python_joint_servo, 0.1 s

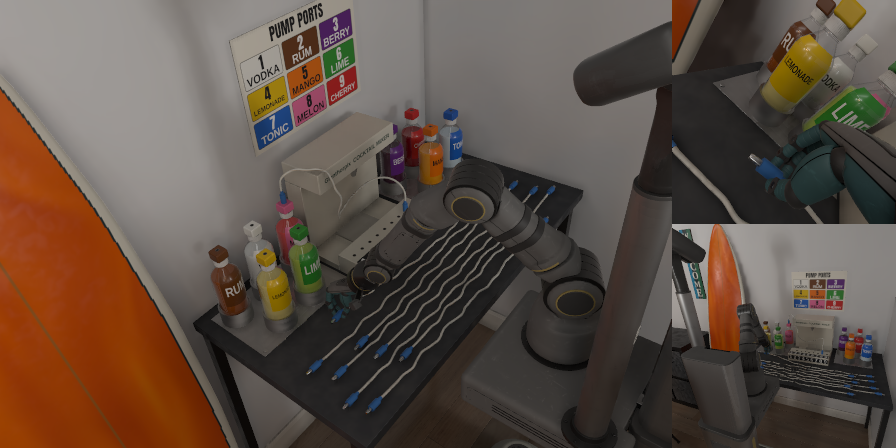R joints -30 36 -13 113 -2 -7 24, 523 148 64, 2 11 -99, 100 3 2, 8, tips 12 29 104, 20 50 105, 5 49 105. Torso joints 578. Base. Camera -172 796 1072, 56 -55 -62, -75 -65 -11
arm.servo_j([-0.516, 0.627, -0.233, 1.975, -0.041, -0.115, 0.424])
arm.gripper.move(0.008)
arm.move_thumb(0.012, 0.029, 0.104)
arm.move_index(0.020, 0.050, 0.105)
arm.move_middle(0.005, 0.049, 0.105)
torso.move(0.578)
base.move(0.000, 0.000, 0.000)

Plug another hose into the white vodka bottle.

arm.servo_j([-0.179, 0.444, 0.058, 2.037, -0.327, -0.205, 0.392])
arm.gripper.move(0.000)
arm.move_thumb(0.015, 0.047, 0.098)
arm.move_index(0.018, 0.040, 0.101)
arm.move_middle(0.005, 0.042, 0.101)
